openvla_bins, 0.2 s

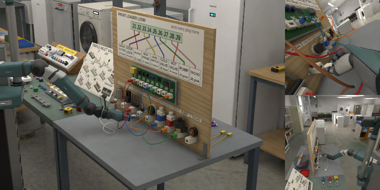R -63 121 2443, 82 11 56, 50 32 -80, 5, tips 15 33 124, 16 60 126, 7 45 63. Base. Camera 995, -1 -94 -33

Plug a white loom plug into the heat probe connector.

129 128 129 128 127 128 0 128 128 128 128 128 128 128 128 128 128 128 128
